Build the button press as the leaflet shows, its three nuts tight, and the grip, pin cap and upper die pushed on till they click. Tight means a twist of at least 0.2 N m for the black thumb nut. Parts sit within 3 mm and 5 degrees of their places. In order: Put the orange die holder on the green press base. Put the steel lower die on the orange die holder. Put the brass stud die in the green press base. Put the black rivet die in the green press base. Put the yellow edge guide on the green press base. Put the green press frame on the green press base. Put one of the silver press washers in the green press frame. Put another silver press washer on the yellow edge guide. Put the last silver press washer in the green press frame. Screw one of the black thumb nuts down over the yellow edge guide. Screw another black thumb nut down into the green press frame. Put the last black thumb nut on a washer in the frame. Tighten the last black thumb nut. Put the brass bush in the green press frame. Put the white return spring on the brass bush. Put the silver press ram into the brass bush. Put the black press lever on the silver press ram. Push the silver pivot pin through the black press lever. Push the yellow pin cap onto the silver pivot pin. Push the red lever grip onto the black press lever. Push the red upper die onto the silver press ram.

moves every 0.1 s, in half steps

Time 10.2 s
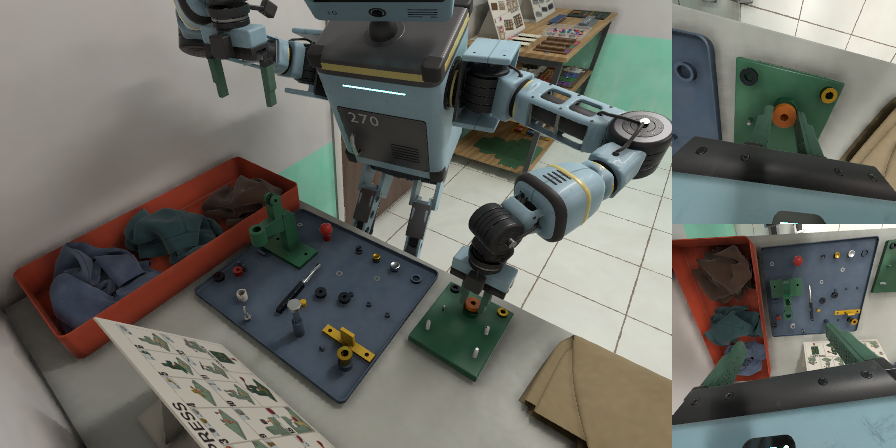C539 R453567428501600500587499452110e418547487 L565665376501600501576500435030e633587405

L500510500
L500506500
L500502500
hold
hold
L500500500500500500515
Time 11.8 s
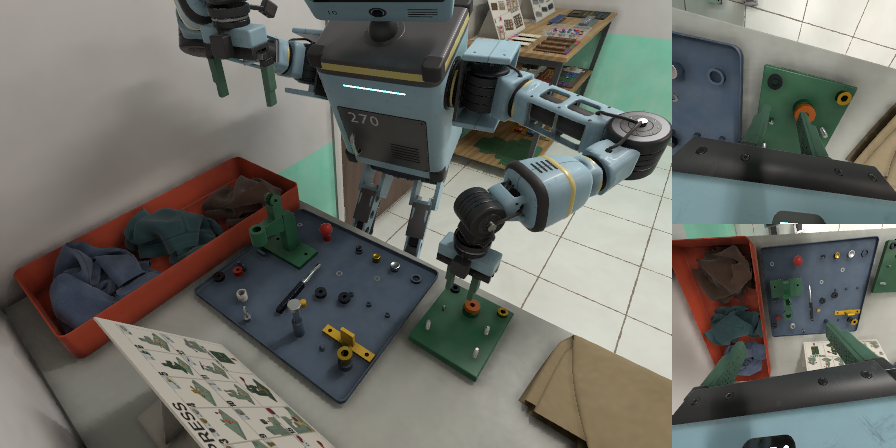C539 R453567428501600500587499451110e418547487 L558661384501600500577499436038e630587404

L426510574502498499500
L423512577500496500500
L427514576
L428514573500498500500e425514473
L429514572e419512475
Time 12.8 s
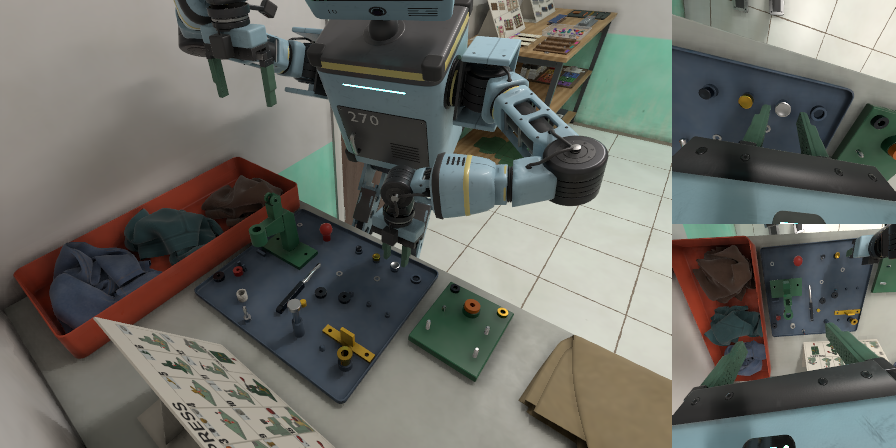C539 R453567428501600500587499452110e418547487 L528666412502600500579499438038e600592393

hold
L499504498
L499512498
L498520501500500503500
L498524501
L500522500
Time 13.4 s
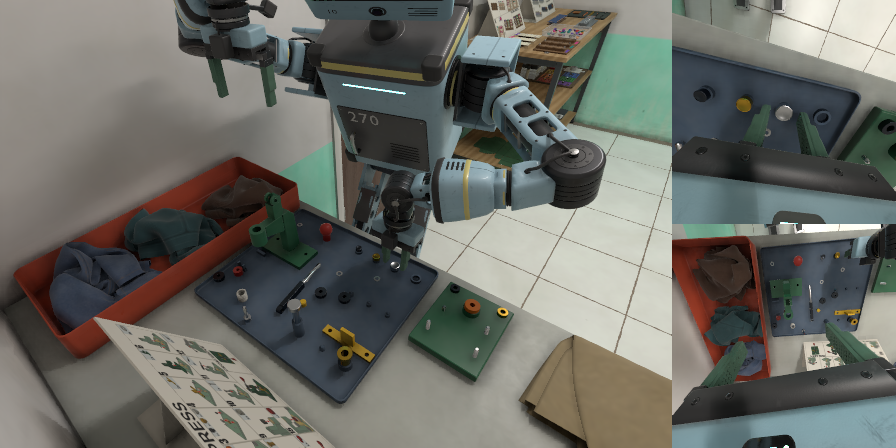C539 R453567428501600500587499452110e418547487 L528670412500600500579500438038e600594393

L499514498
L499506498
L500502500
L501502502500500500462
hold
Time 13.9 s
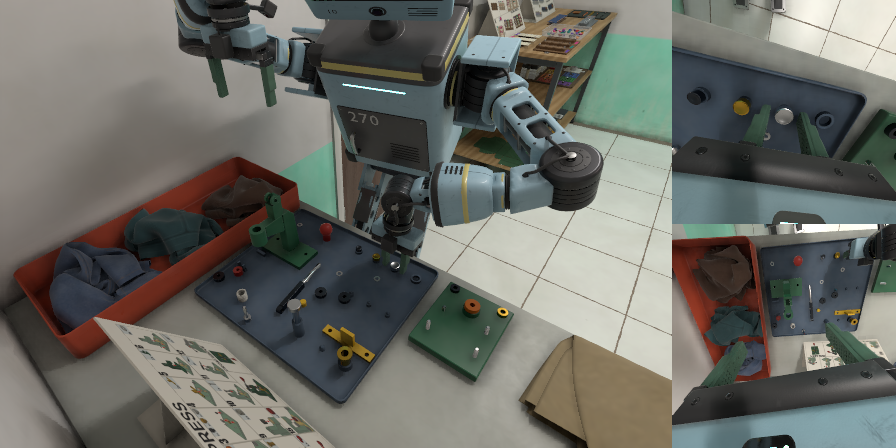C539 R453567428501600500587499451110e418547487 L528672412500600500579500438033e600595393

L500500500
hold
hold
hold
L500492500
L502482499
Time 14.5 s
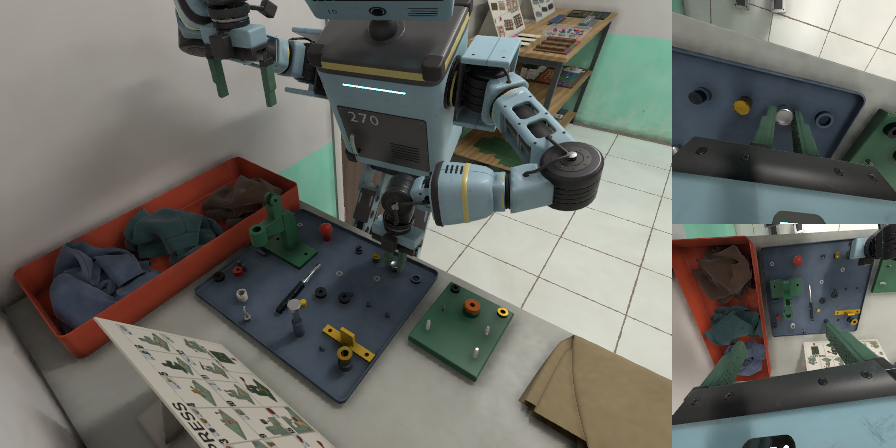C539 R453567428501600500587499452110e418547487 L528671412500600500579500438022e600595393

L508472494
L516464485
L531468468
L547476453500502500500e560474511
L561482439
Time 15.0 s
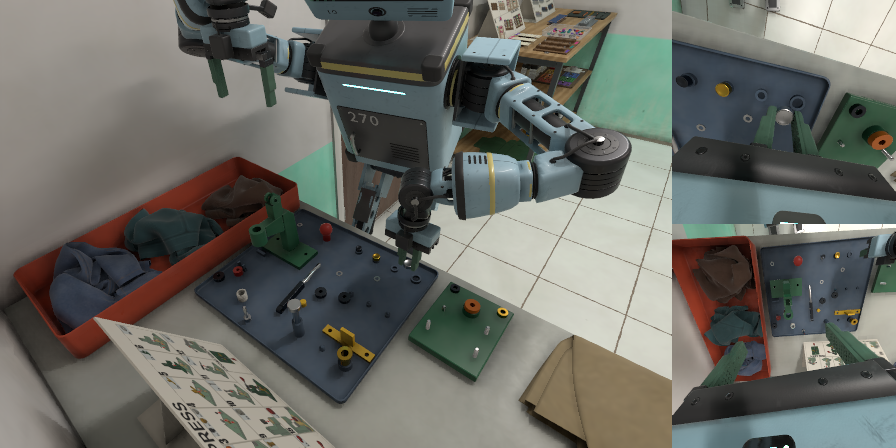C539 R453567428501600500587499452110e418547487 L537663403500600500578500437022e609590395

L569486432500502500500
L569486429
L569486429500502500500
L569486429
L564488433500502500500e546486525
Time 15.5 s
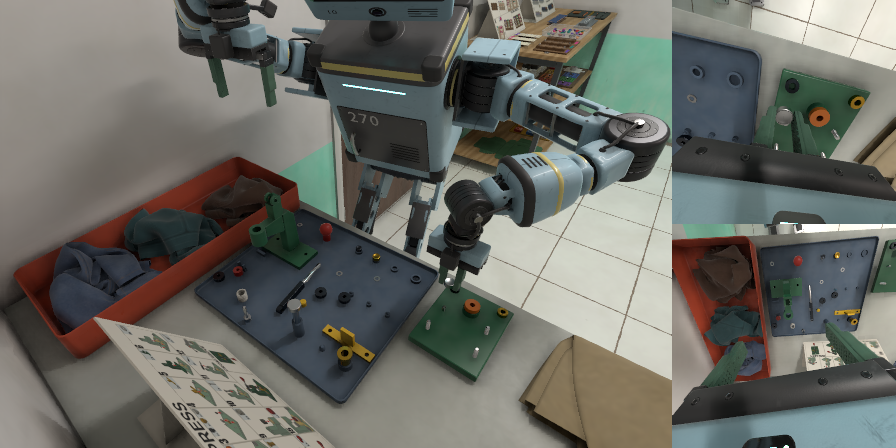C539 R453567428501600500587499452110e418547487 L557659384500600500577500436022e628587403

L558494441
L545502454499502498500
L529508472
L511510488
hold
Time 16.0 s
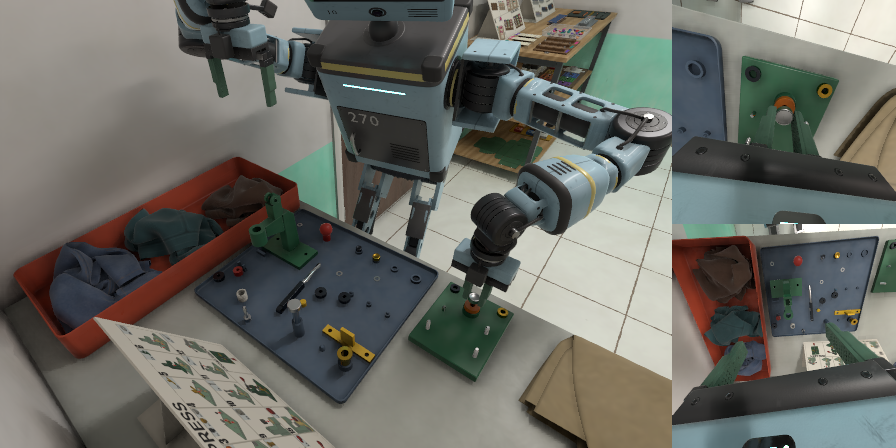C539 R453567428501600500587499451110e418547487 L565660376500600500576500435022e634586406

L502502499
hold
L500500500
hold
L500504500
L500508500
L500510500
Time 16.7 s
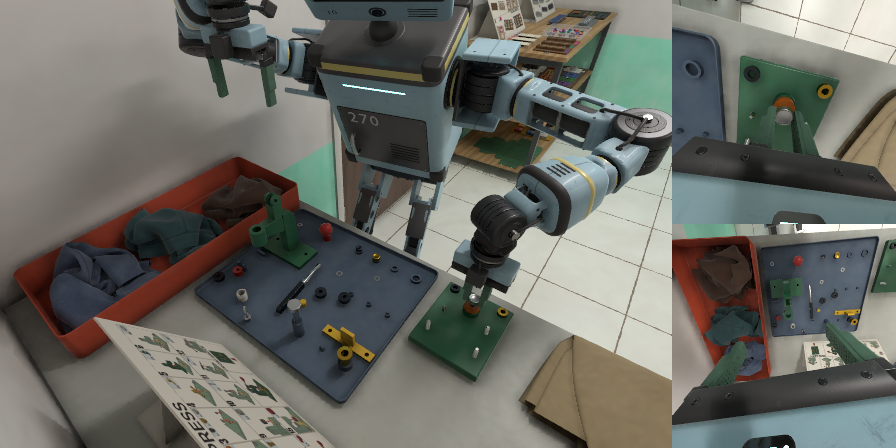C539 R453567428501600500587499452110e418547487 L565661376501600500576500435022e633586406

L500510500
L498510501
L498510501
L500510500
L500508500
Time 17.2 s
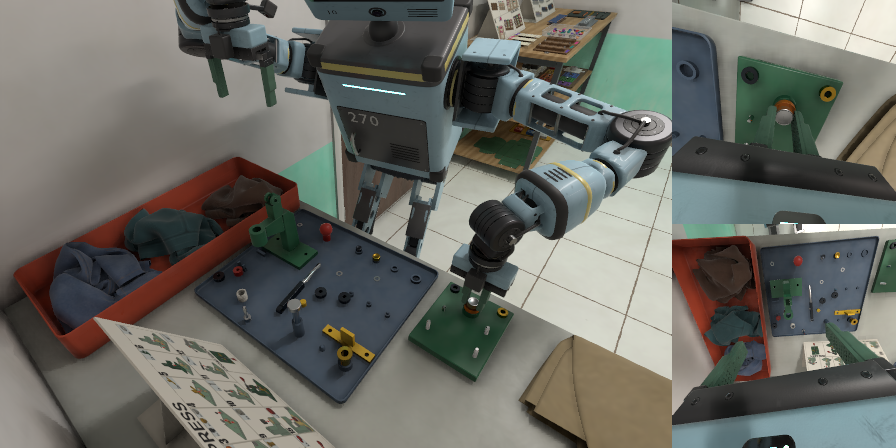C539 R453567428501600500587499452110e418547487 L565664376501600500576500435022e633587406

L500504500
hold
hold
L500502500500500500515
L500502500500500500514
hold
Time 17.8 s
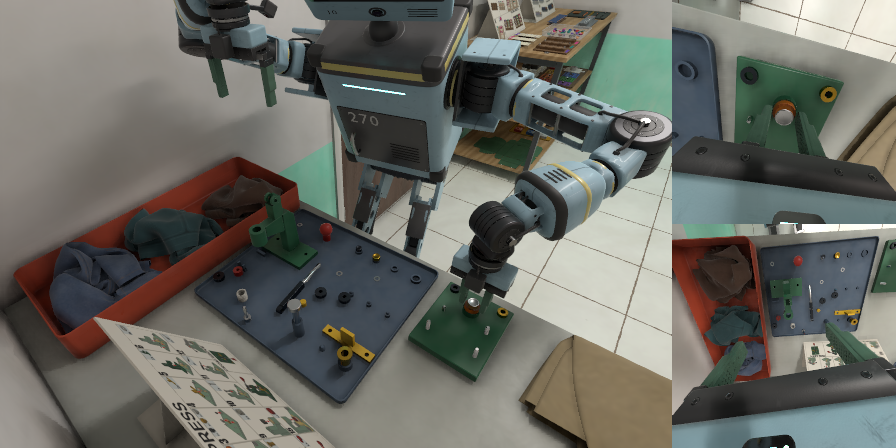C539 R453567428501600500587499452110e418547487 L565664376501600500576500435036e633587406

hold
L500496500
L500490500
L497480502
L493472508
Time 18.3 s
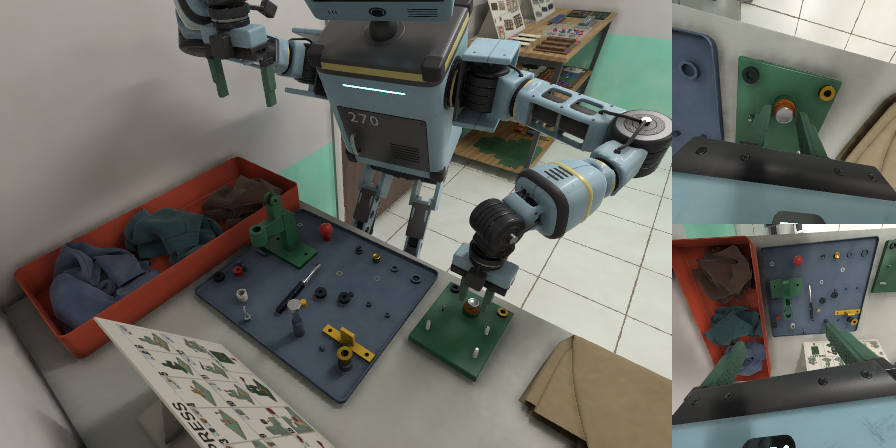C539 R453567428501600500587499452110e418547487 L565662376501600500576500435036e633587406

L481474521
L462486538
L444498552500498500503e465496479
L436508561e453498473
L433512564502498499495
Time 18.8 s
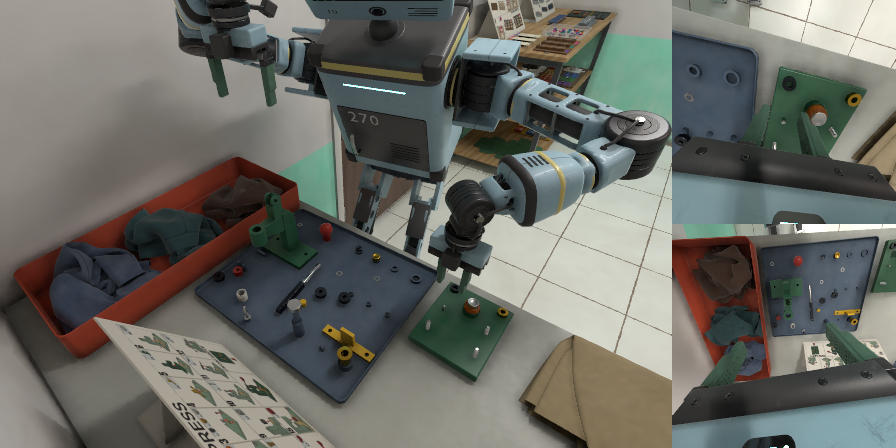C539 R453567428501600500587499452110e418547487 L553659387500600500577500436039e627586402

L433514566
L433512566
L434514565500498500500
L432514565e420512477
L430514566e414510479
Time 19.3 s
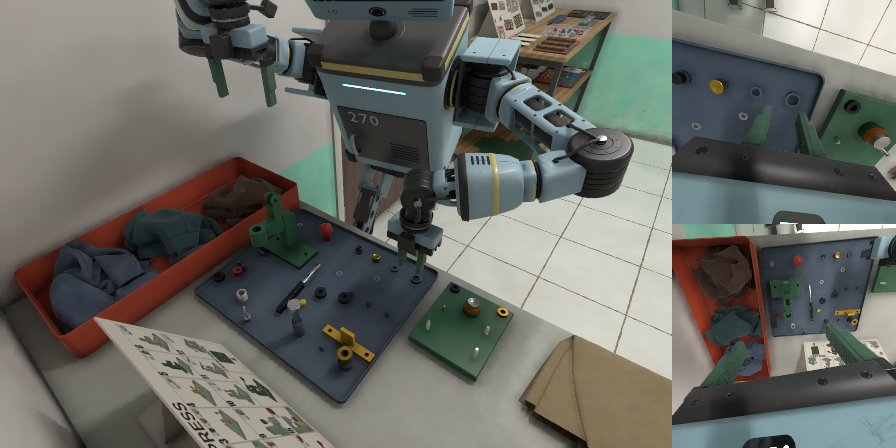C539 R453567428501600500587499452110e418547487 L534663405501600500578499437034e608590394

L432512565500498500500
L439510561
L449508551
L465508533
L481504518500500500500
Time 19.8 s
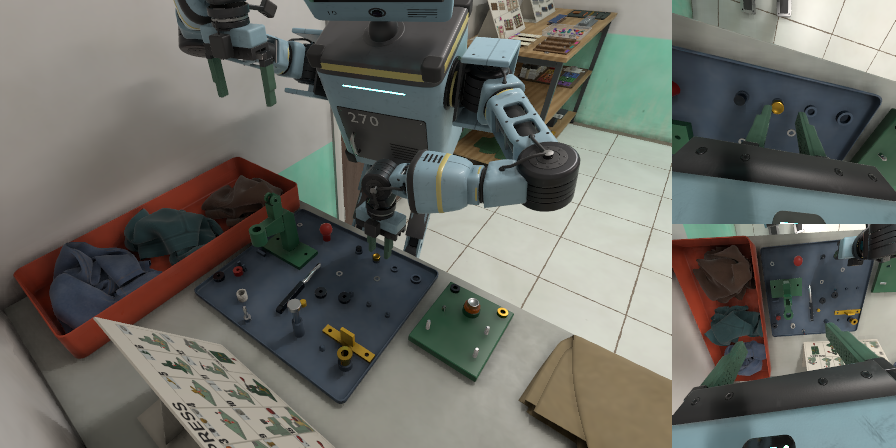C539 R453567428501600500587499452110e418547487 L519666420501600500579499438034e588594392

hold
hold
hold
hold
L498506501
L497512500
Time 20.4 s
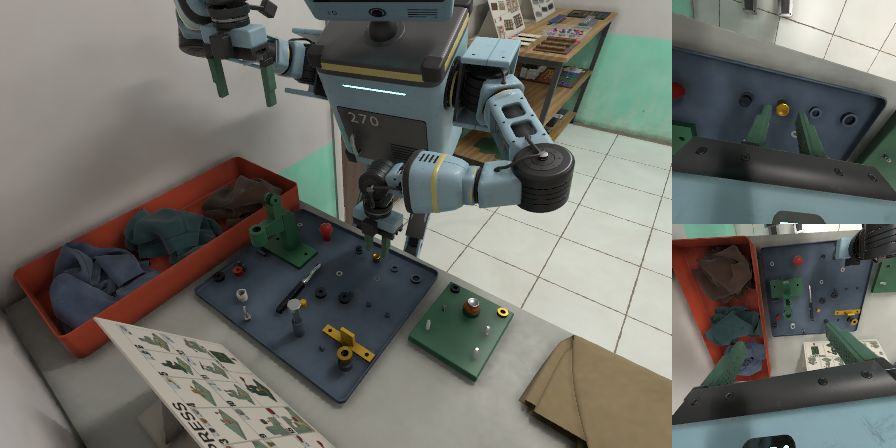C539 R453567428501600500587499452110e418547487 L518666421501600500579499438034e587594392

L497518500501500502500
L498524501
L498522501
L500514500
L500506500
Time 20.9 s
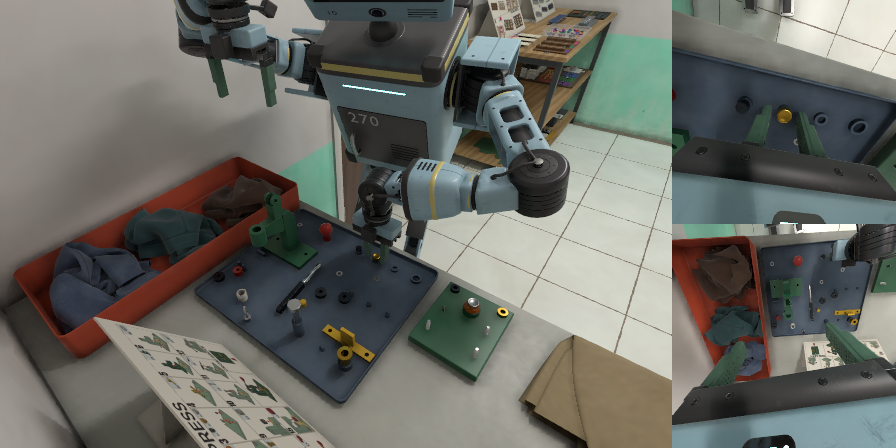C539 R453567428501600500587499452110e418547487 L517671421501600501579500438034e586597392

L500502500
L500500500498500501466
hold
hold
hold
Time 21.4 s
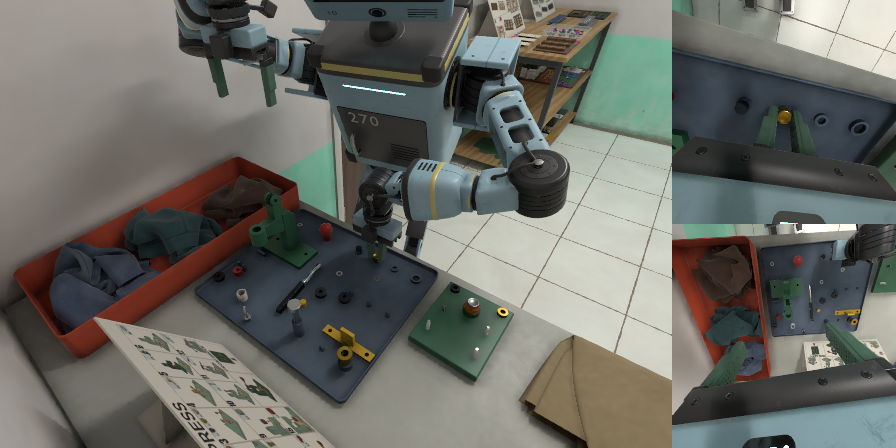C539 R453567428501600500587499452110e418547487 L517672421500600500579500438018e587598392

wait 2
L500492500e499488498
L502482499
L508468494
L520460487
L542462469
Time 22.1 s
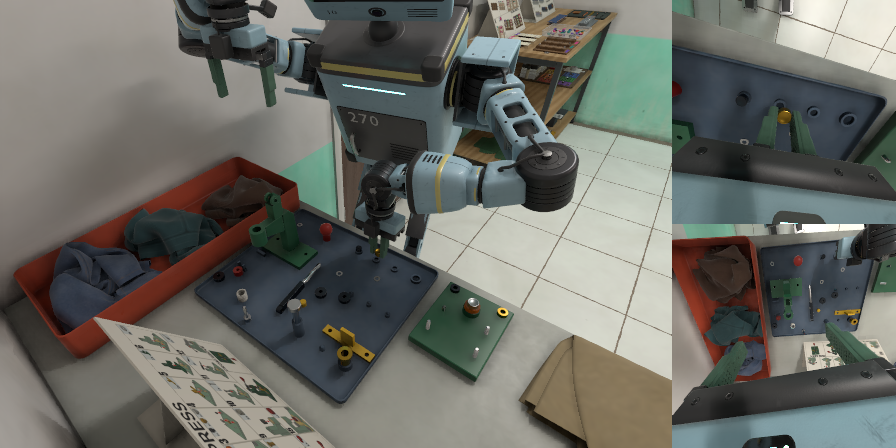C539 R453567428501600500587499451110e418547487 L519665419500600500579500438018e590593392

L562468453502500499500
L576474444502502499500
L581480441500502500500e600474520
L583484437
L583490437500502500500
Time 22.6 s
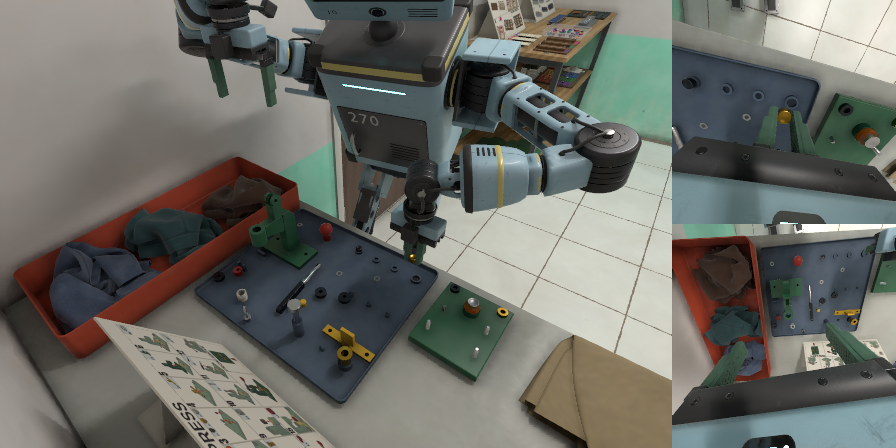C539 R453567428501600500587499452110e418547487 L540659404500600500578500437018e615587396

L583494437
L581496438
L581498438
L581504438500502500500e558492538
L582510440e550494537
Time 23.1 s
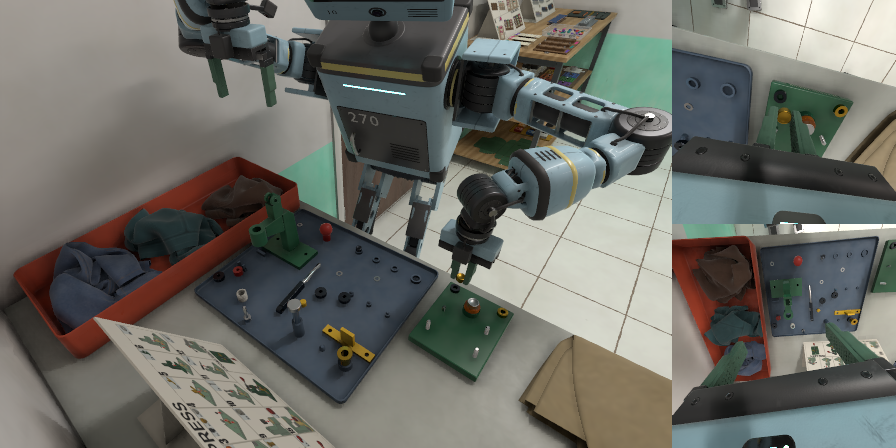C539 R453567428501600500587499451110e418547487 L563658387500600501577501436018e636585408

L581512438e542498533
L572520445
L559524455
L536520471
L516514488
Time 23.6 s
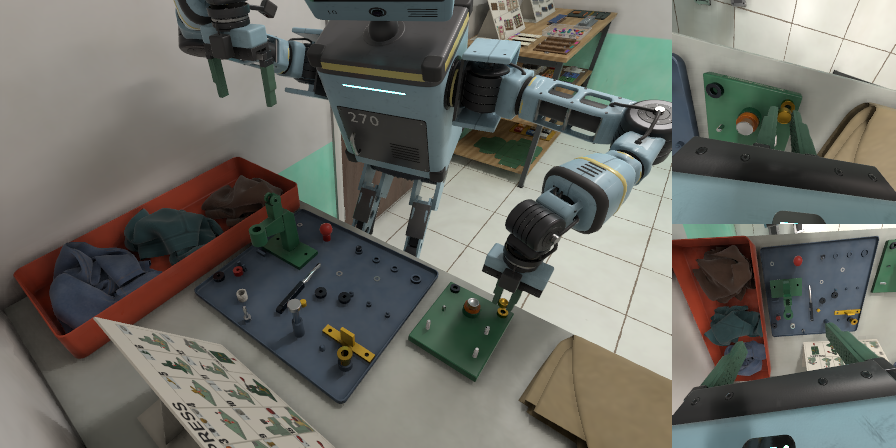C539 R453567428501600500587499452110e418547487 L581663374500600501577501436018e643586414

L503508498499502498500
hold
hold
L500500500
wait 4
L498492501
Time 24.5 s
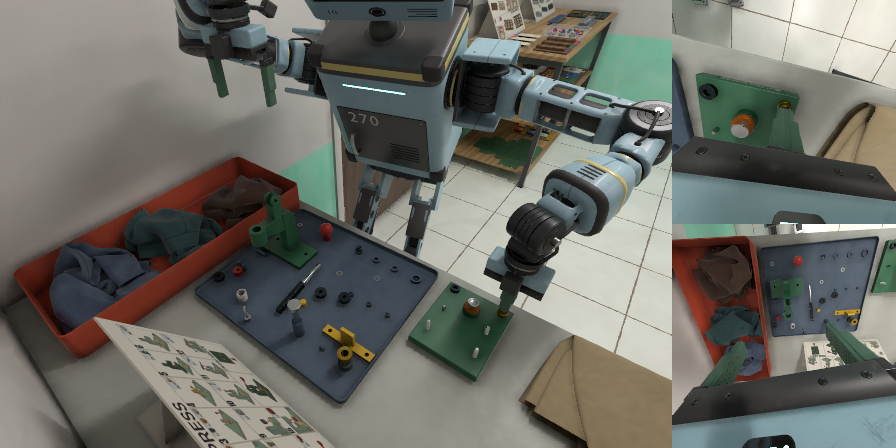C539 R453567428501600500587499452110e418547487 L582664374501600500576500435000e643586414

L494484505
L478480517
L459480532500500500530
L438488547
L424496558500498500500
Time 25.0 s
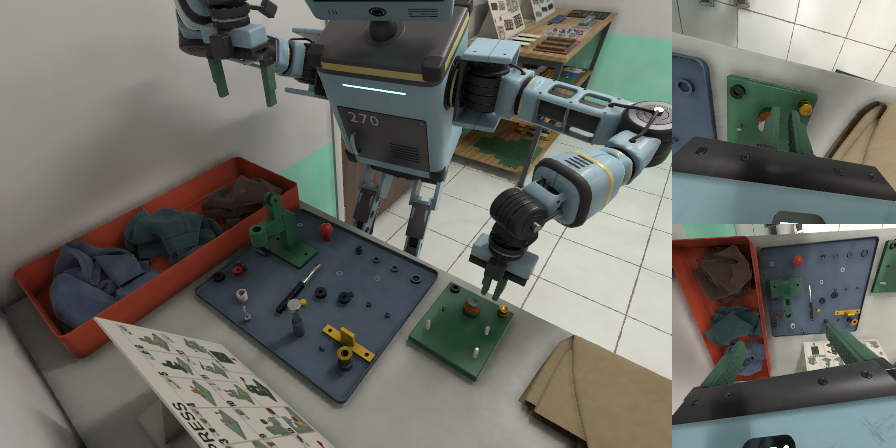C539 R453567428501600500587499452110e418547487 L573660380500600500576500435020e641586412

L417500563
L414500566500498500500e445500460
L417500566e434500458
L414500566e425504457
L414502566e416506459
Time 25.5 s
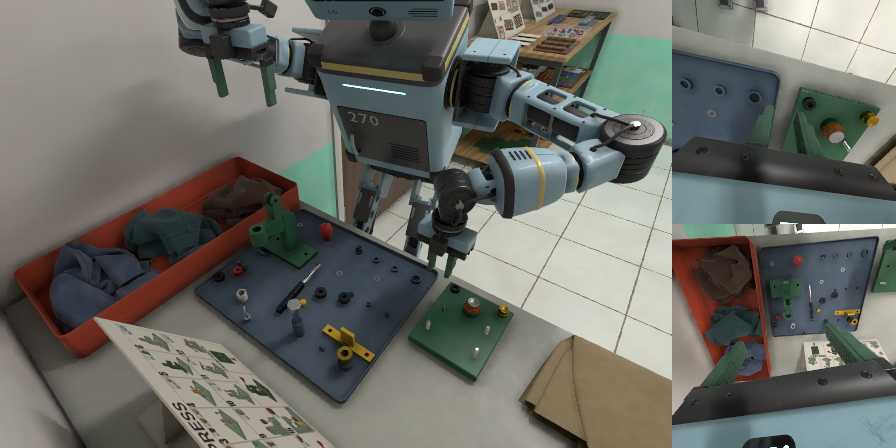C539 R453567428501600500587499451110e418547487 L549660398500600500577500436030e624587400

L413500567500498500500
L414500566
L414504566
L417508563501498502500e395514484
L419516562e396514491
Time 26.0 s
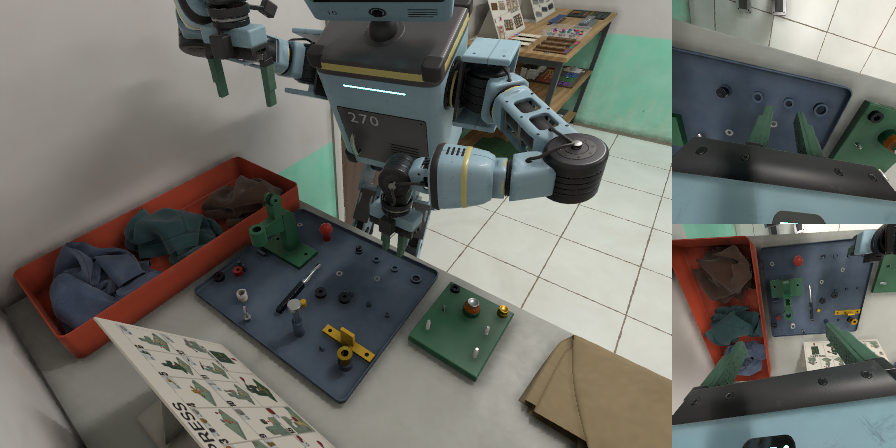C539 R453567428501600500587499452110e418547487 L524661416500600500578500438030e596590392

L421520558
L428522555
L447518542
L464510526
L482504512500498500500
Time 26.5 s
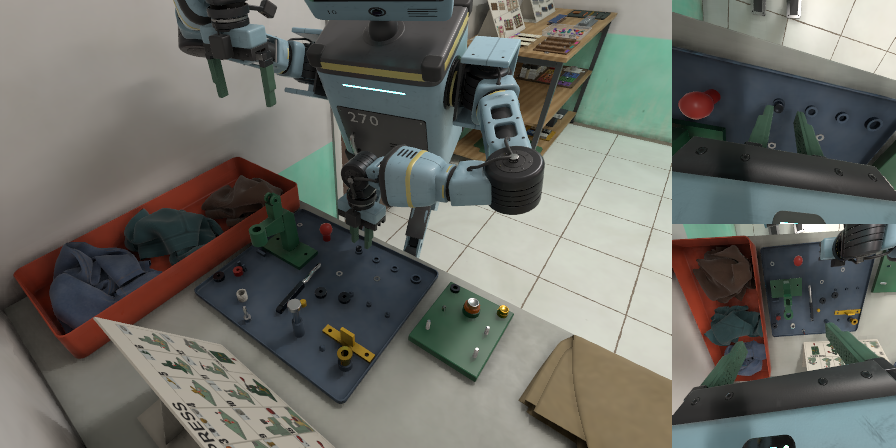C539 R453567428501600500587499451110e418547487 L507665429500600500578500438030e574596393

L495502504
hold
hold
L500504500
L499510498
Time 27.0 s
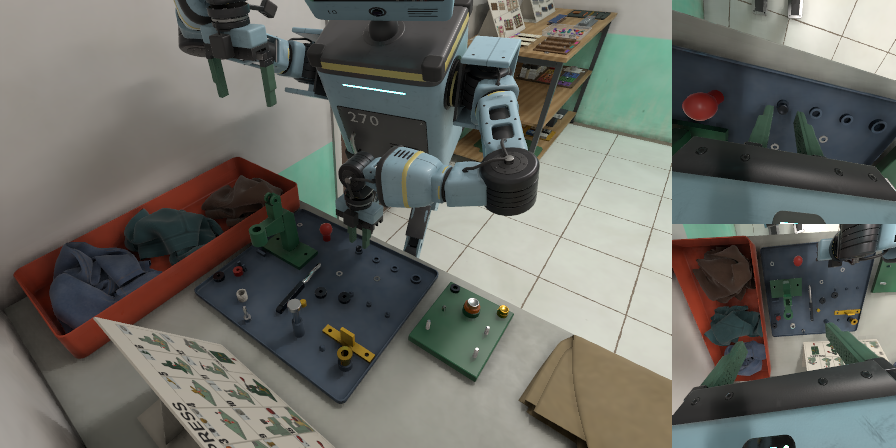C539 R453567428501600500587499452110e418547487 L507666429500600500579500439030e574596393

L497520500500502500500
L497526500
L500522500
L500514500
L500508500
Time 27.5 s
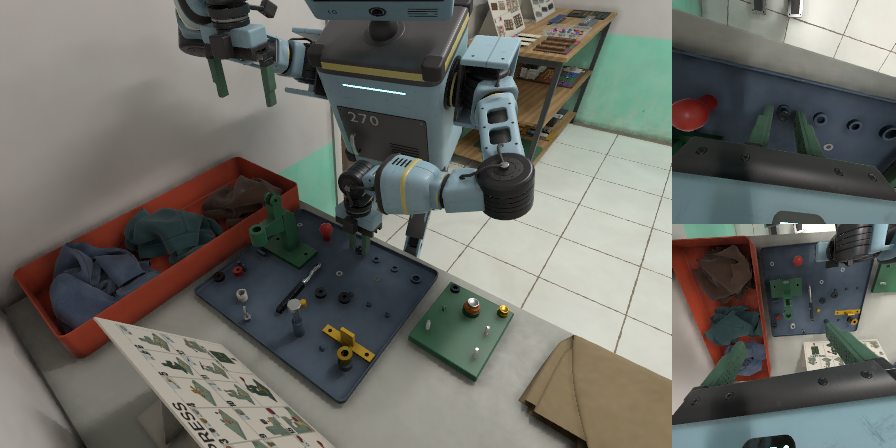C539 R453567428501600500587499452110e418547487 L506671429500600500578500438030e573599394

hold
hold
L500500500500500500470
hold
hold
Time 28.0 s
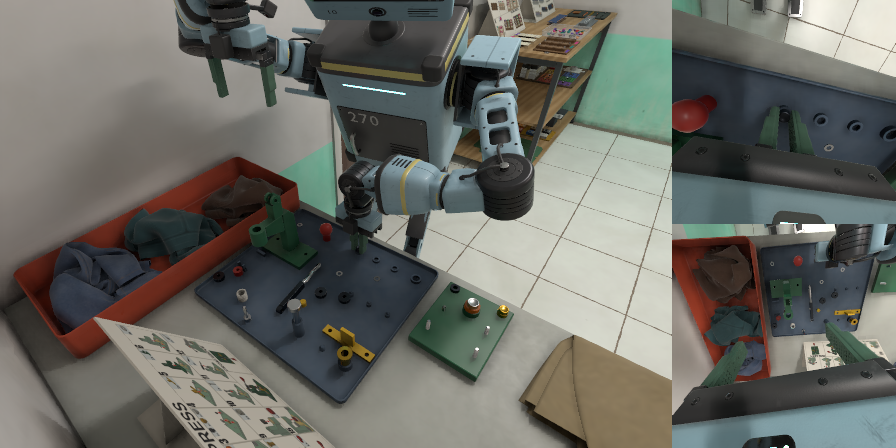C539 R453567428501600500587499452110e418547487 L506672429500600500578500438014e573600394

hold
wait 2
L500492500e500488497
L502482499
L508472494
L520466487
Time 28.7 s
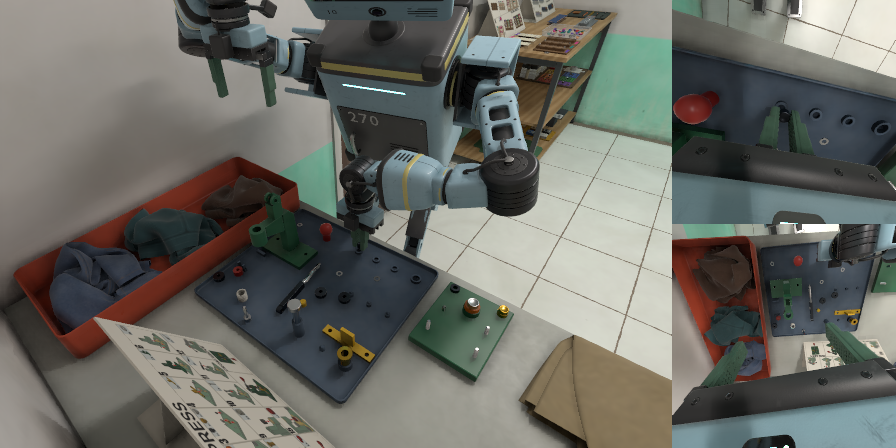C539 R453567428501600500587499452110e418547487 L508667428500600500578500438014e574597393

L542472472
L560482457
L573490447503502500500e594480496
L580494444e602480503
L583496441500502500500e606484510
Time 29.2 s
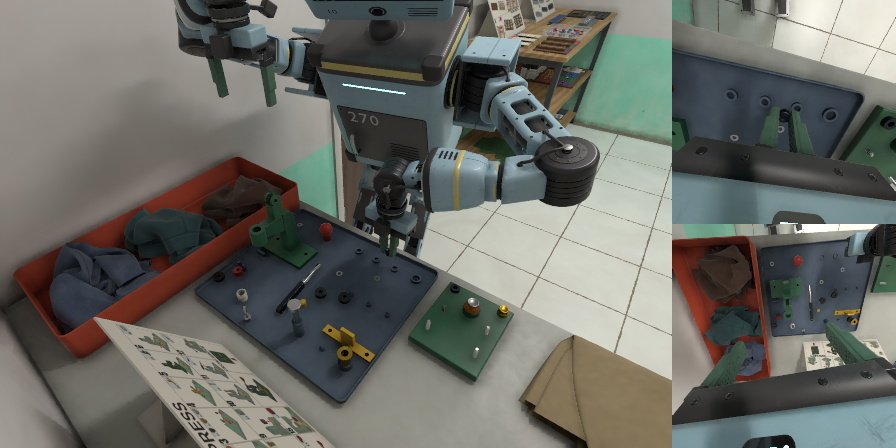C539 R453567428501600500587499452110e418547487 L527663415500600501578501437014e596591392

L585496440e603486517
L585494440e598482524
L582494442499502498500
L579494442
L579496442500502500500
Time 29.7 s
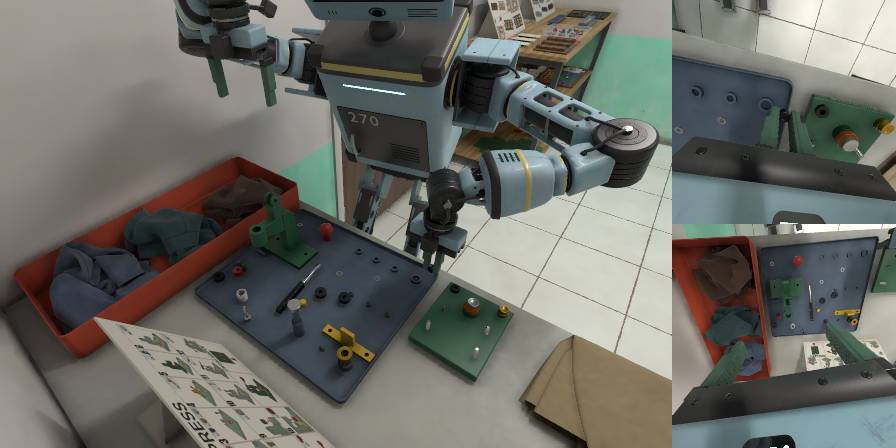C539 R453567428501600500587499452110e418547487 L550662399500600501577500436014e623588400

L568502448
L557508459
L534512475
L514512489
hold
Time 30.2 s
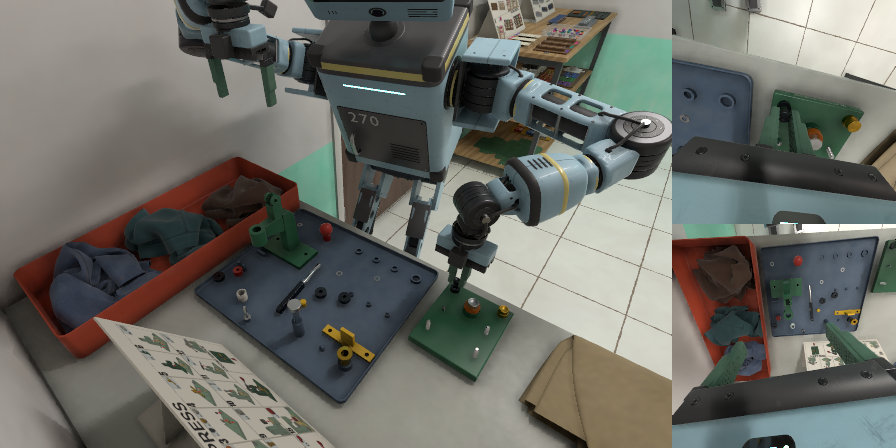C539 R453567428501600500587499451110e418547487 L561664391500600501576500435014e634588406

L500502500
hold
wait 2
L499502498502500499500
L497506500
L498508501
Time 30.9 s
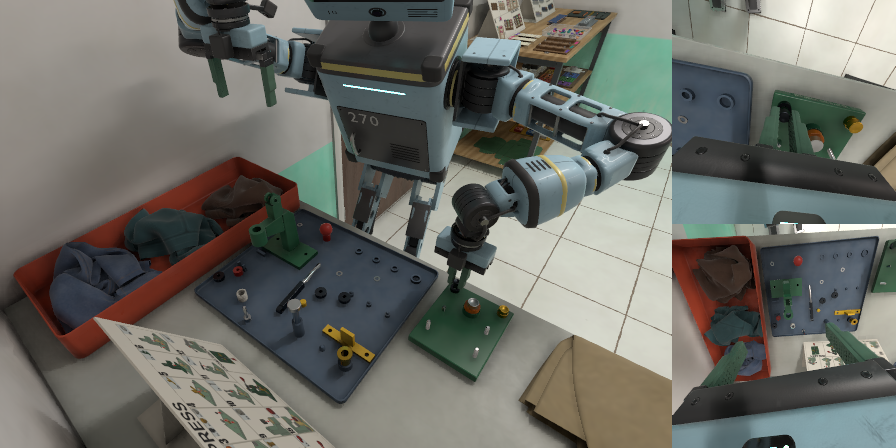C539 R453567428501600500587499452110e418547487 L560665391501600501576500435014e633588406

L500510500
L500510500
L500510500
L500510500
L500508500
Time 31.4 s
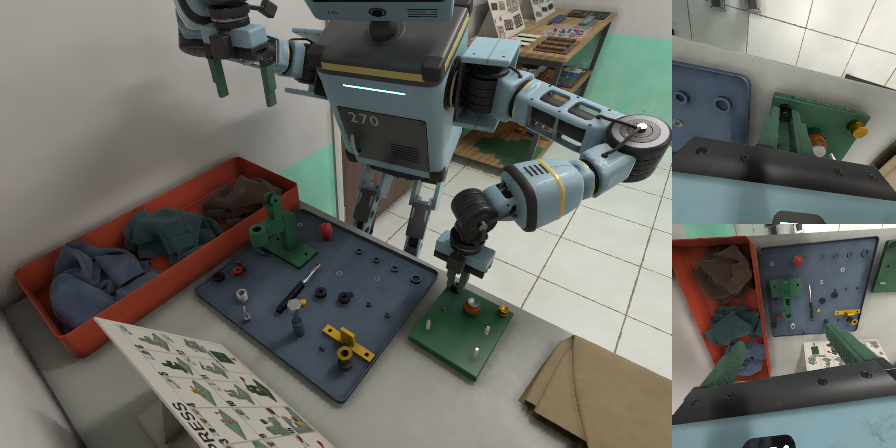C539 R453567428501600500587499452110e418547487 L560668391501600501576500435014e632589405

hold
hold
L500502500500500500514
hold
hold
